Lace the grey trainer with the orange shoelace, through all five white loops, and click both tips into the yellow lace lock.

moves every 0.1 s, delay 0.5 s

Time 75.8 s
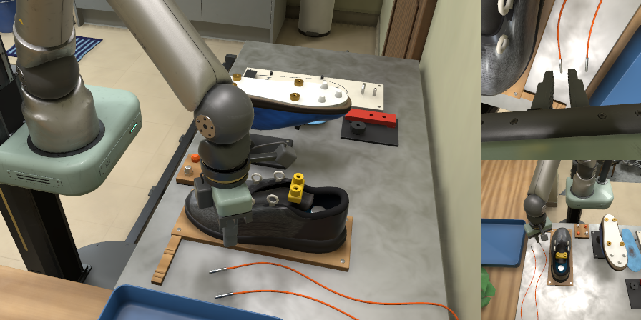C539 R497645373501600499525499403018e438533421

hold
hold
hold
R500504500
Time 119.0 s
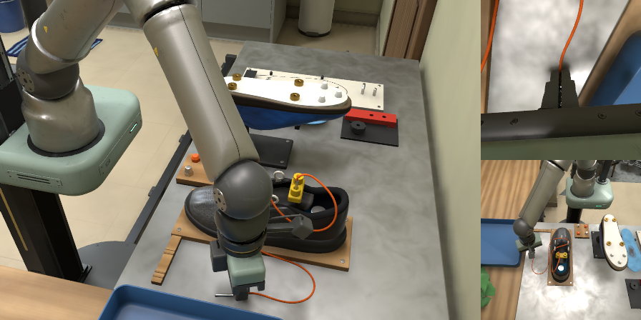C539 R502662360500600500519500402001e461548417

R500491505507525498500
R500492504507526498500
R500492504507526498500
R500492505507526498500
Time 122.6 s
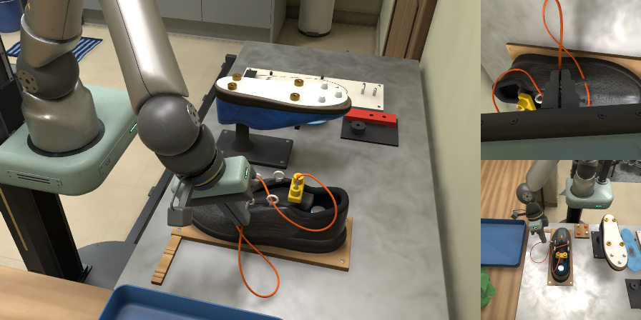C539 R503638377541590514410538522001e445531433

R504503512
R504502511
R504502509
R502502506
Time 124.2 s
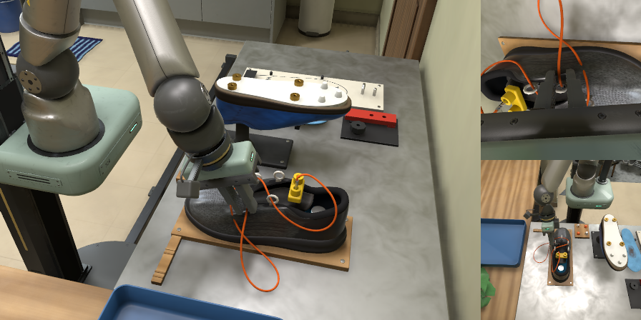C539 R505641386540592504410538522013e442528440

R504503511494503501500
R504507505
hold
R501502500
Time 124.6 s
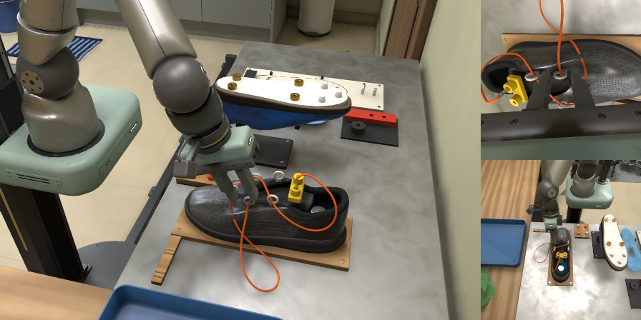C539 R504636390538592499410537522026e437526444

hold
hold
R501504500
R503508499
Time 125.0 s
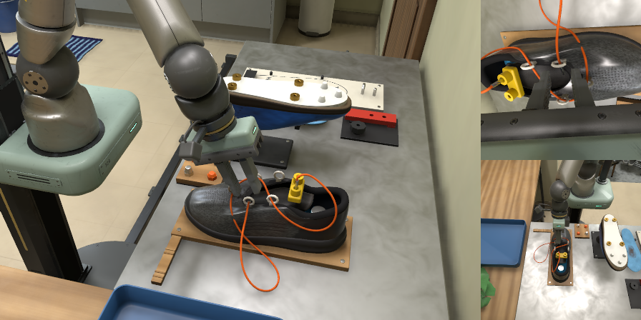C539 R506638394537593491410538522026e436524448

R504510499
R503509499
R501506499
hold
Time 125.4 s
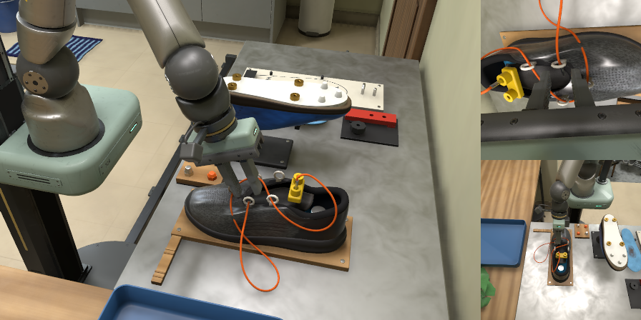C539 R506638394537593491410538522026e436525448

hold
R500500500500500501474
hold
R500500500500500500500
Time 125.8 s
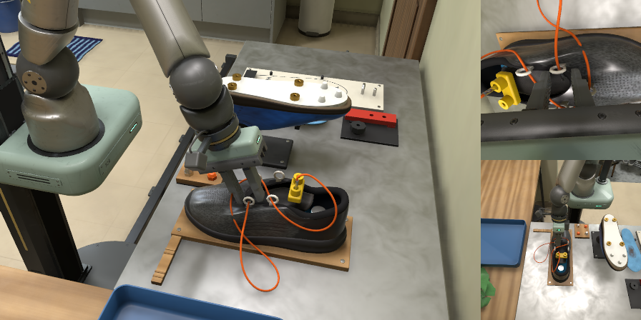C539 R507642393537593491410538522026e439526447

hold
R500500501
R502498505
R503496509
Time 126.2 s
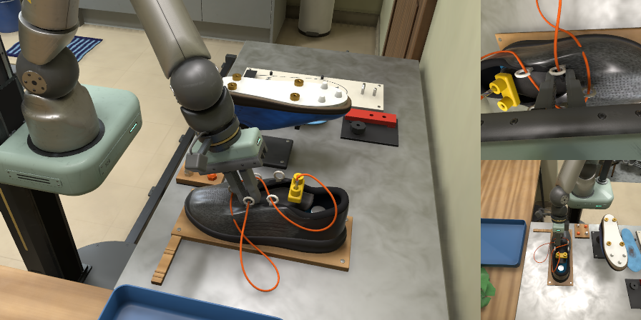C539 R507642393536593491410537522004e440526447

R503497512
R503499511
R502500507
R501500502500500500512
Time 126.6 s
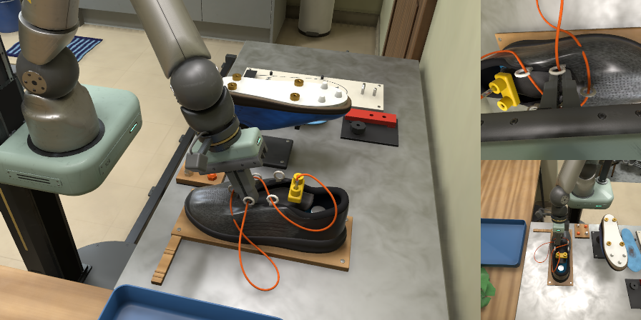C539 R507642394536593491410537522004e440526447

hold
hold
hold
hold
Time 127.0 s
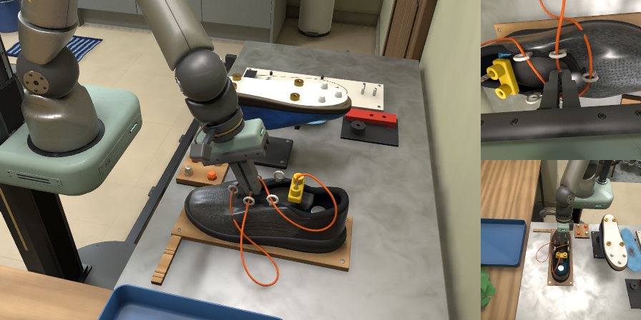C539 R508641398536593491410537523004e439525449

R499500498497501501500
R497500495493503502500
R495500492489504502500
R494500490487505503500
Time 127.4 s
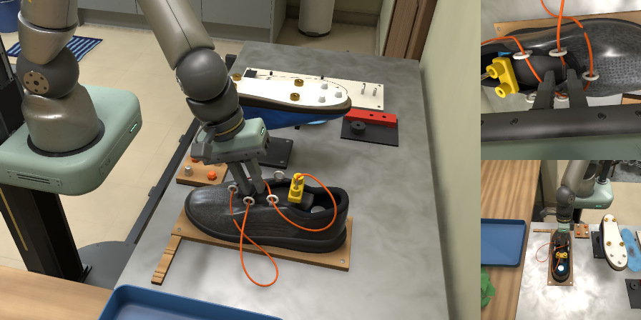C539 R509641398536593491410537523016e439525449

R496500491489505503500
R498499494492504502500
R498499496
R499500499
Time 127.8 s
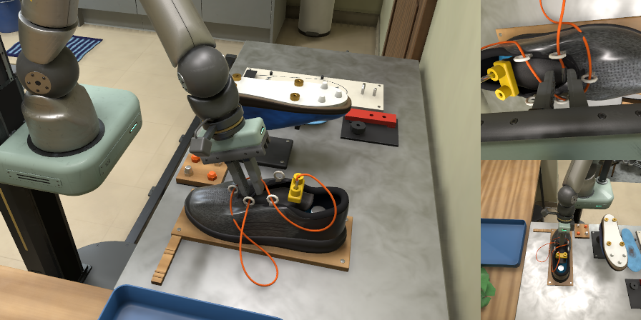C539 R508641397534592483410537522016e439525451

hold
hold
R500503500497501501500
R501504500494502501500
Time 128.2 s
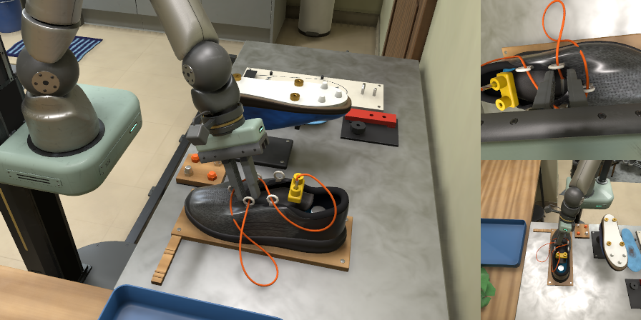C539 R506641394530590469410537522016e442526458

R502505501494502501500
R501504499494502501500
R501502499496502501500
R501501500499501501484
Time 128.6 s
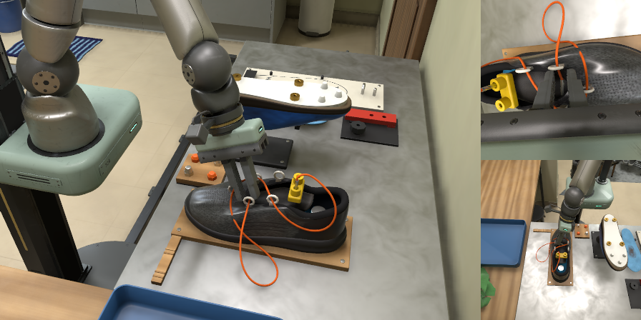C539 R506641393529590467410537523016e442526459

hold
hold
hold
hold
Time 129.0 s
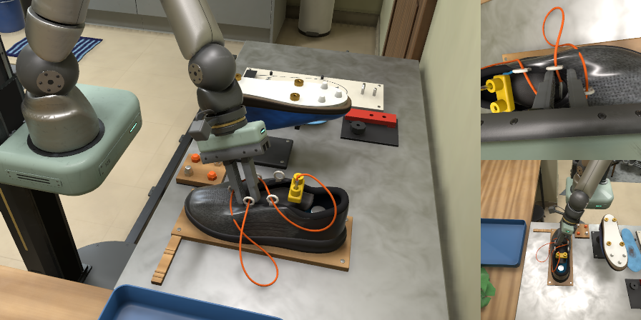C539 R506643393527587459410538522016e447529466

hold
hold
R500498500503499499500
R501495500507497498500
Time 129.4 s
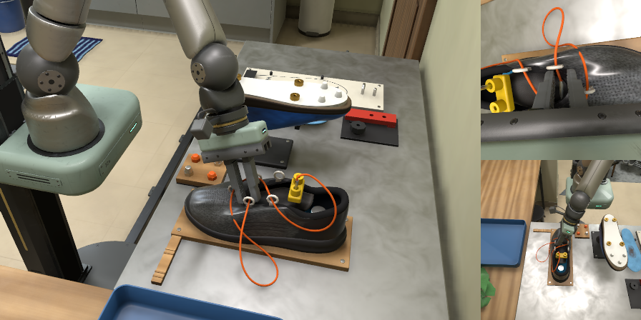C539 R506643393526587458410537522004e448530467

R501490500513495497500e478488467
R503486500517493496500e476490464
R507484500517492496500e483494469
R512485500515493496500
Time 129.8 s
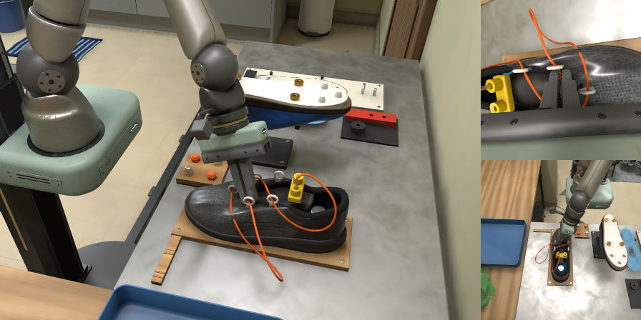C539 R506643393526587459410537522004e448530467

R521489498
R524496498503499499500
R518504500
R508508499
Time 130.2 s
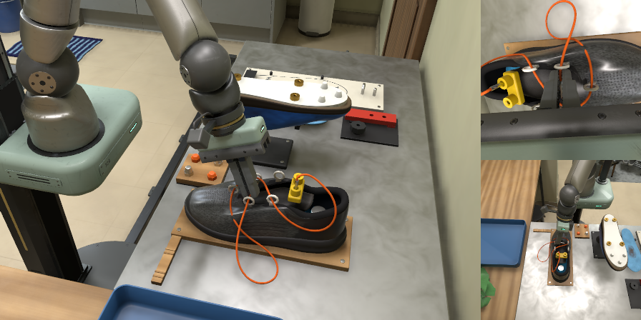C539 R507639393533592480410537523004e440526455

R502506499
hold
hold
hold
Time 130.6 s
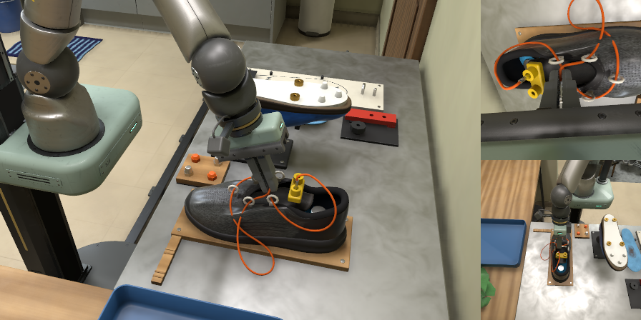C539 R516635393536593491410537522004e442527449

hold
R501500504
R502500508
R502500510
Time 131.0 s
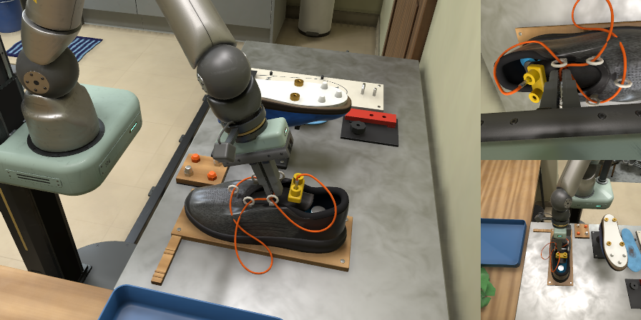C539 R517637392536593491410537522004e445528448

R503500510
R503500509
R502501509
R502502507
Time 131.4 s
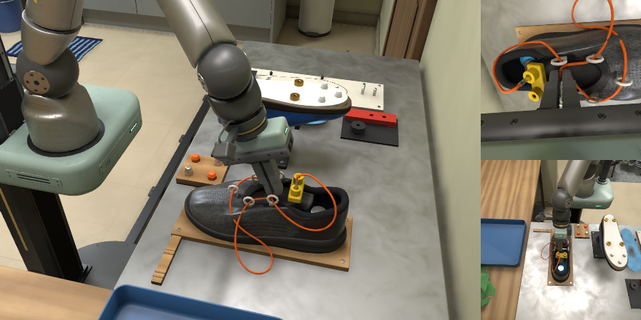C539 R517637394536593491410537522004e444528449

R502502505
hold
R500500501500500500510
hold
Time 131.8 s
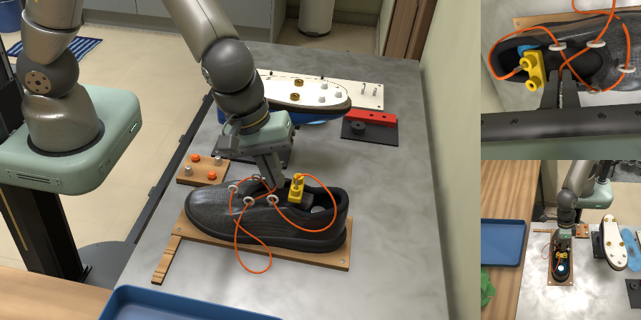C539 R518637398536593491410537522004e444527451

R499499500
R498496501
R497492501
R497489505
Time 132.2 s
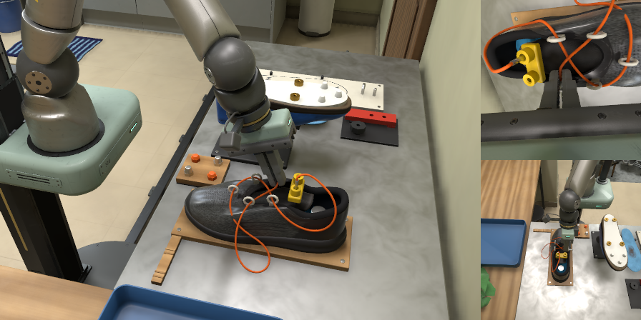C539 R519638400536593491410537522008e444527451

R497488509500500500512
R500492516
R503497518
R505504511
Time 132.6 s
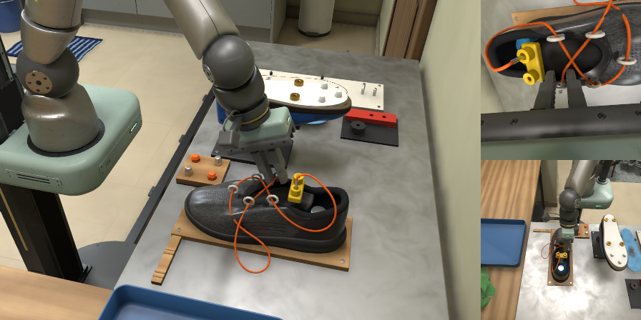C539 R518636400536593491410537522014e443527452

R503506505
R501505501
R501502500
hold
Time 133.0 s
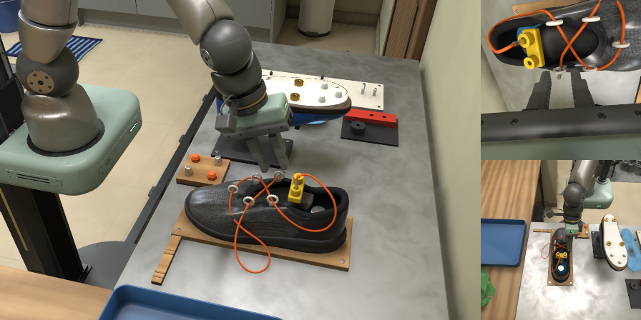C539 R518633405536593491410537522026e439525454

hold
R501504499
R503507498
R504508498
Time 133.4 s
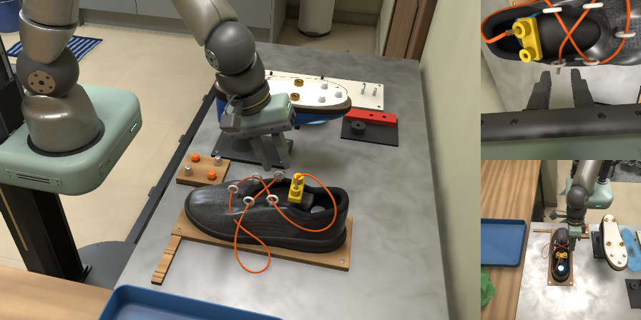C539 R519635407536593491410537522026e440525455

R504508498
hold
R501501500
hold
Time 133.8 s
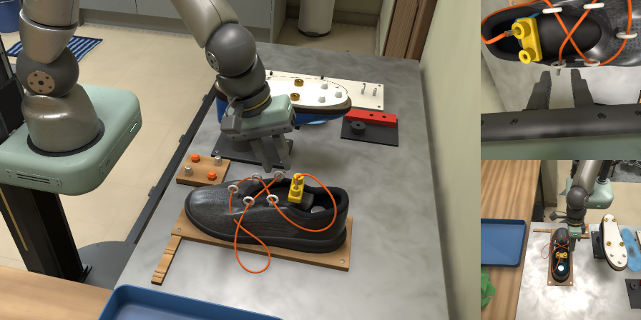C539 R519635407536593491410537522026e440526454

R500500500500500500474
hold
hold
hold
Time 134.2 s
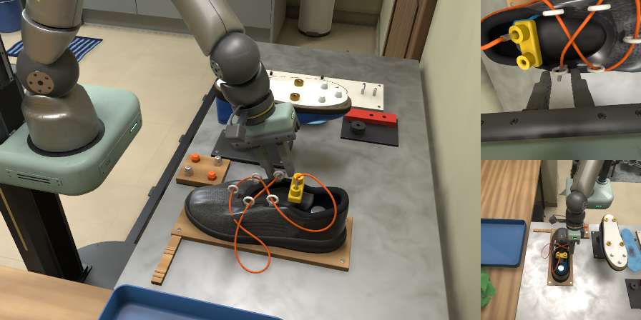C539 R521638406536593491410537522026e444527454

R501501503
R502502508
R503504511500500501500
R503506512500500504500
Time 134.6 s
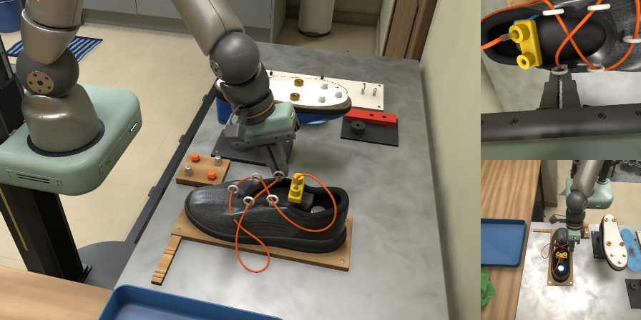C539 R521638406536593491410537522004e443527454

R502508511500500508500
R501510508500501512500
R500509504500501512500
R500507502500501510500
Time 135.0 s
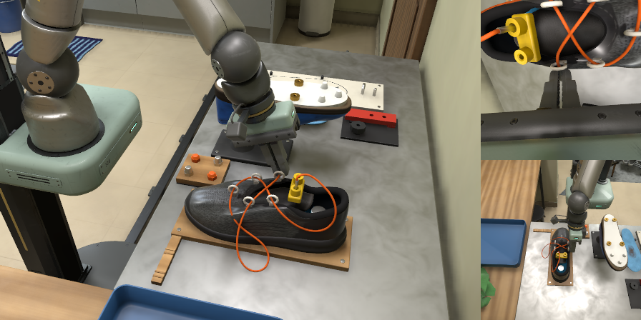C539 R521639408536593491410537522004e444527454

R499504501500501506500
hold
R500500500500500501518
hold
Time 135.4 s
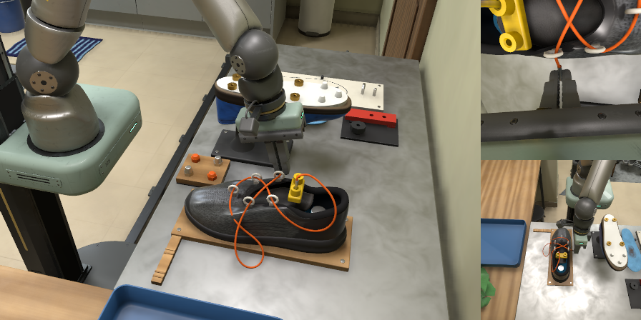C539 R522643412523597491406525523004e449530459

hold
hold
R500500500500500501500
R499500499499500504500
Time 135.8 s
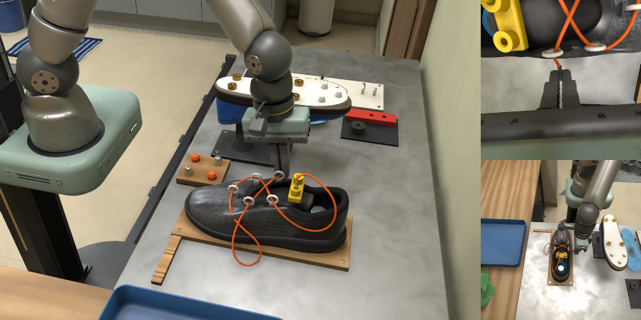C539 R522644412516598491405518524006e454532461

R499499499499500507500
R499499498499500510500
R499499497499500510500
R499499498499500508500
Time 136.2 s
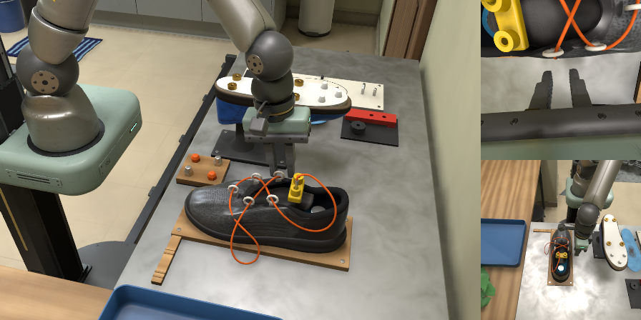C539 R522644412515598491404517524022e455533461

R499499499499500505500
hold
R500500500
hold
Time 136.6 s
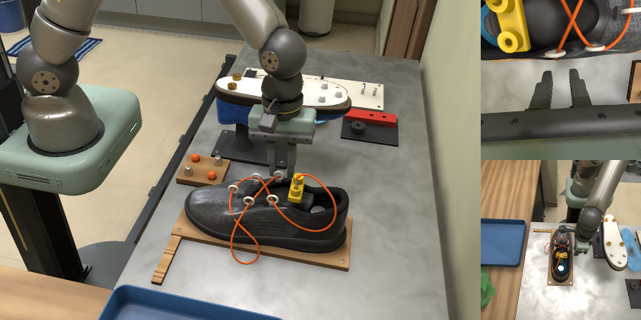C539 R522644412503599489403506524022e458535463

hold
R500502498499500498494
R500504496498500495500
R501506495497500492500
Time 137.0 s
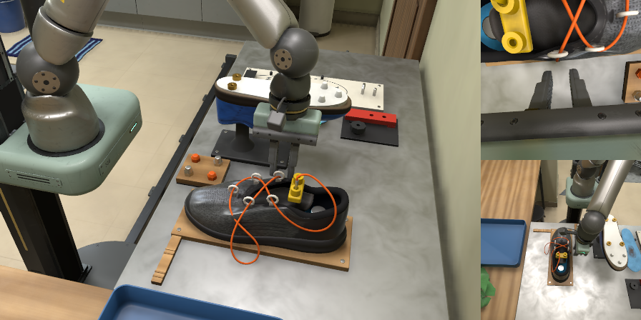C539 R521643411497599488403500524022e462537464

R501506495497500492500
R500505495498500495500
R499504495
R499502497
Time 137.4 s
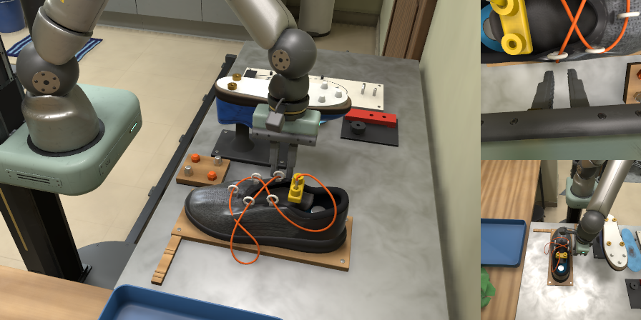C539 R521644411500599487403503524016e461537464

R500501499500500500484
hold
hold
hold
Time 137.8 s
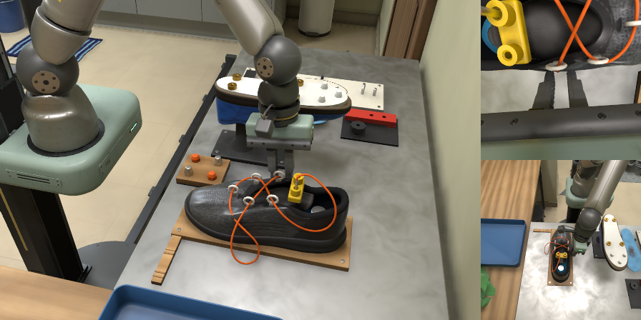C539 R521646408509598484404512524016e459535464

R500499501
R501495504
R501488507
R502479510500498500500
R502471511499495499500
R502462510498490498500
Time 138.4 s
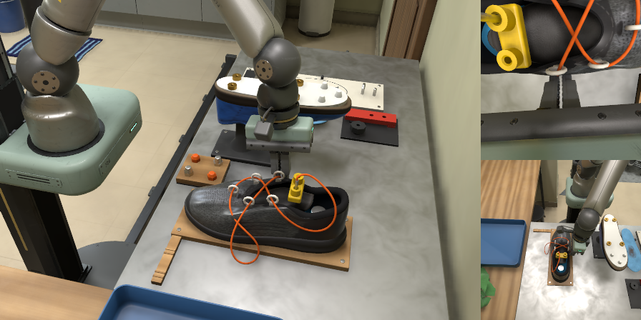C539 R521647408509598484404512524004e459536463

R501454508497484498500
R500448506497481497500
R501445506497480497500
R501444507496480497500
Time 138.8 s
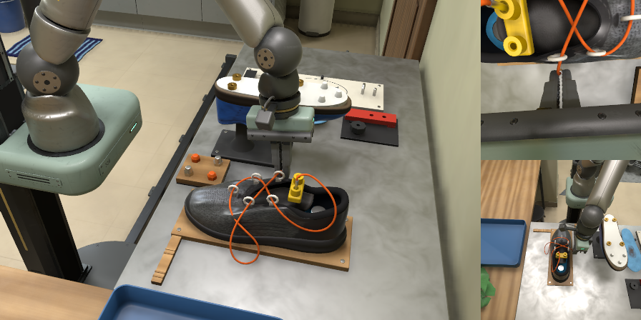C539 R522642411509598484403513522004e456534465

R501445508496480496500
R500445508497479496500
R500446507497480497500
R501451506497482497500
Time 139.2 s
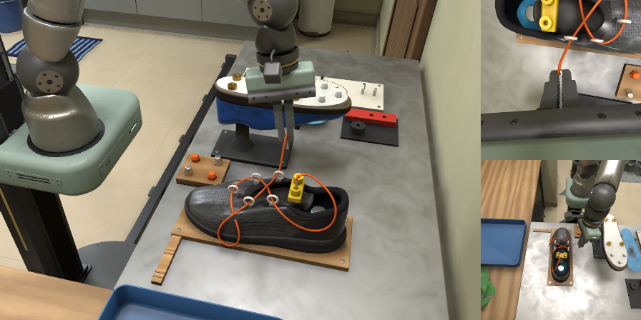C539 R523622414516597483401517500004e441526464

R501457506497484497500
R500467504498488498500
R501477503498491499500
R502491500498493500500
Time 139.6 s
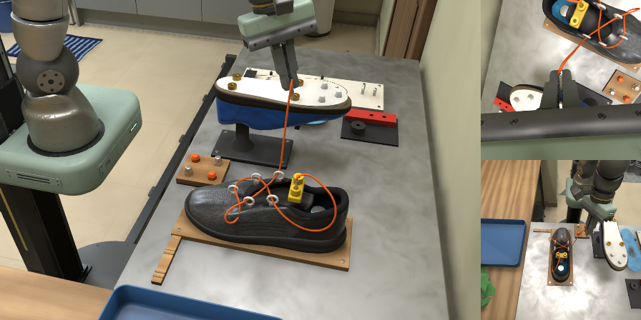C539 R523597418527595484407521469004e424521458

R501504497498493500500
R502517493497490501500
R503527490496486502500
R505538486494481503500
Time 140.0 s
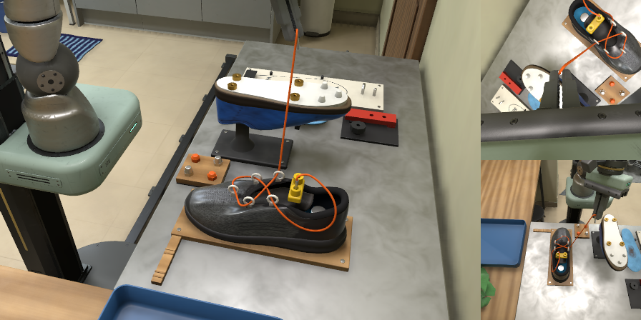C539 R523578420534593488418523447004e417520455

R506544482493478503500
R506547481492476503500
R505546481492475503500e530507504
R504541482493477503500
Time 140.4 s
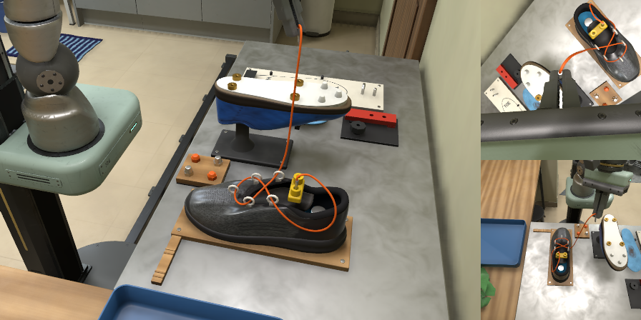C539 R523579419536593489426521436004e417520455

R503536484494480503500
R500529485496488502500
R499524486
R498522486499499500500
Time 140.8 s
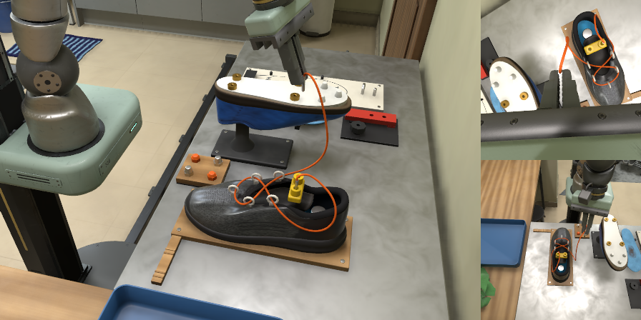C539 R526597412534593491450510414004e427521457

R497521485
R497516488
R497512491
R498506495
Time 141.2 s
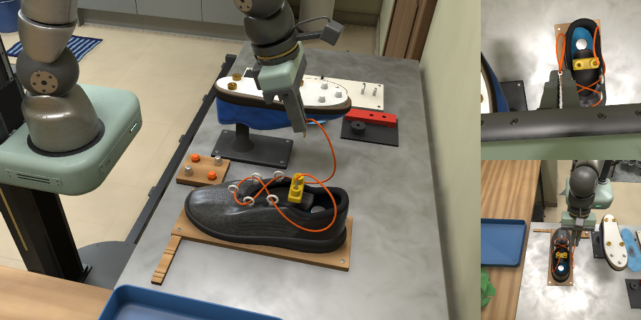C539 R527614404533594492475501403004e438525456

R500502498
hold
hold
R499504501
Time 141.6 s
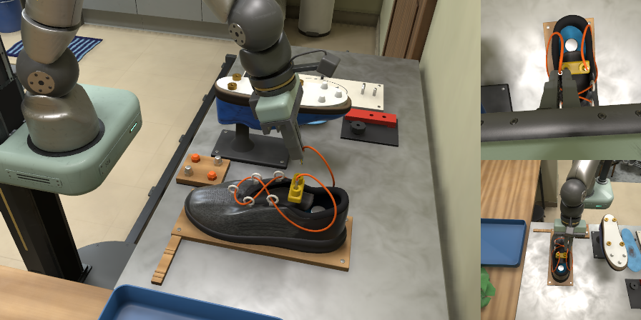C539 R526622398533594492476500403004e443527454

R499508501500500499500
R499510500
R499508499
R500508500
